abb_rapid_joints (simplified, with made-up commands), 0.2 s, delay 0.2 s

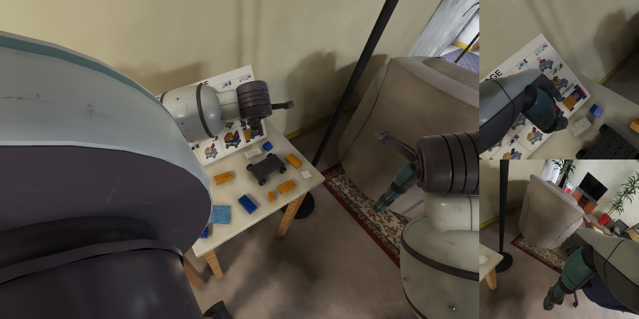R joints 57 9 -46 122 6 -115 49, 596 73 1000, 0 0 -100, 100 0 0, 119, tips 21 -14 152, 30 130 154, 6 130 155. L joints 5 54 7 131 16 -106 93, 470 522 892, 6 1 -100, -29 -96 -3, 42, tips 22 -27 153, 30 -89 155, 6 -89 154. Torso joints 495. Base. Head 58 53. Camera 145 63 1453, 31 51 -80, 85 -52 0
T_ROB_R: MoveAbsJ [57.0,8.5,-46.0,122.2,5.6,-115.4,48.7], v10, fine, tool0;
T_ROB_R: g_MoveTo 119.0;
T_ROB_R: Set_thumb [21.3,-13.5,151.9];
T_ROB_R: Set_index [30.0,129.6,153.6];
T_ROB_R: Set_middle [5.7,130.2,154.5];
T_ROB_L: MoveAbsJ [4.5,54.3,7.3,131.1,16.3,-105.6,93.1], v10, fine, tool0;
T_ROB_L: g_MoveTo 41.7;
T_ROB_L: Set_thumb [21.6,-27.0,153.4];
T_ROB_L: Set_index [29.6,-88.8,154.6];
T_ROB_L: Set_middle [5.9,-89.3,154.3];
Set_torso [494.7];
Set_base [0.0,0.0,0.0];
Set_head [58.5,53.3];

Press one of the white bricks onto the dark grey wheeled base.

T_ROB_R: MoveAbsJ [56.8,8.5,-46.0,122.3,5.7,-115.3,48.8], v10, fine, tool0;
T_ROB_L: MoveAbsJ [12.9,49.6,-4.3,123.8,10.2,-111.4,99.7], v300, fine, tool0;
T_ROB_L: g_MoveTo 42.0;
T_ROB_L: Set_thumb [21.7,-26.6,153.5];
T_ROB_L: Set_index [29.6,-88.6,154.2];
T_ROB_L: Set_middle [6.0,-88.9,154.4];
Set_torso [495.6];
Set_base [0.1,0.0,0.0];
